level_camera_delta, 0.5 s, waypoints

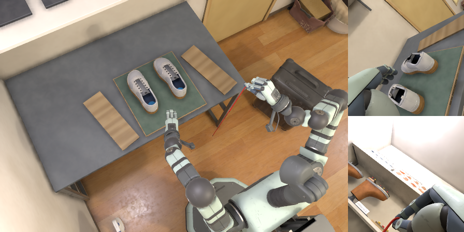R 307 911 458, -77 35 53, -28 -94 20, 0, tips 13 33 104, 14 41 105, 5 37 56, -9 35 49. L 76 1291 421, -1 98 18, 2 18 -98, 81, tips 13 31 89, 17 -110 90, 4 -111 91, -10 -111 88. Base. Camera 2260, 6 94 35, 100 -6 0

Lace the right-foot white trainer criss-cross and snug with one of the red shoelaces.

R501499498t500505498i500495498m500500500r500500500 L500499499t500500500i500500500m500500500r500500500 B523498500
